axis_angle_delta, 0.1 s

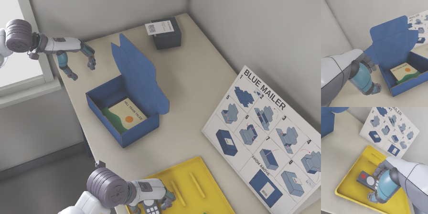R 570 -323 25, -1 -5 -100, 96 -28 0, 60, tips 21 18 153, 30 98 154, 6 98 155. L 650 201 155, 19 -26 -95, -98 3 -20, 51, tips 22 -22 154, 30 -93 155, 6 -93 155. Base. Camera 290 -752 1141, 38 51 -77, 80 -60 0

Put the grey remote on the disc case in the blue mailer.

right position: 0.0 0.0 0.0; rotation: 0.18 0.97 0.18 0.1; gripper: 5.0; thumb: 0.0 0.4 0.0; index: 0.0 -0.5 0.0; middle: 0.0 -0.4 0.0
left position: 0.0 0.0 0.0; gripper: 5.1; thumb: 0.0 0.0 0.0; index: 0.0 0.0 0.0; middle: 0.0 0.0 0.0
base: 0.0 0.0 0.0
